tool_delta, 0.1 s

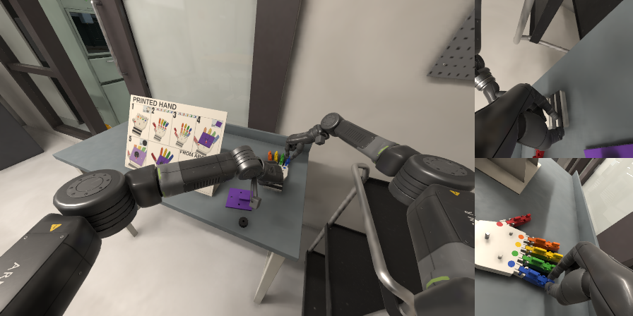R 253 442 575, -6 100 2, -82 -6 56, 0, tips 14 37 124, 16 54 126, 7 45 64, -10 43 58, -22 41 52. L 122 444 410, -5 88 48, -99 1 -12, 5, tips 15 -32 125, 15 -61 125, 6 -44 74, -10 -40 66, -21 -40 60. Base. Head -14 32. Camera 471, 2 62 78, 100 -3 0

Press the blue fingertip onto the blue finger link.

R500501499500500500500t501507498i501493497m500500500r500500500l500500500 L501503503499501500501t501500500i500498501m500500500r500500500l500500500 B500500500
